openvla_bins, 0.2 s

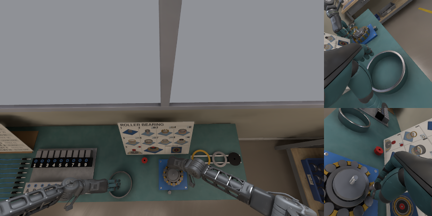R 67 353 898, 0 36 93, -96 -26 10, 8, tips 15 30 124, 16 61 125, 7 45 63, -10 42 56. L -321 446 827, 0 36 93, -100 1 -1, 96, tips 15 30 113, 21 -123 113, 4 -123 114, -13 -124 111. Base. Head 0 69. Camera 1031, 0 -36 -93

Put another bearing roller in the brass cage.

128 129 130 128 128 128 0 128 128 128 128 128 128 128 128 128 128 128 128 128 128 128 128 128 128 255 128 128 128 128 128 128 128 128 128 128 128 128 128 128 128 128 128
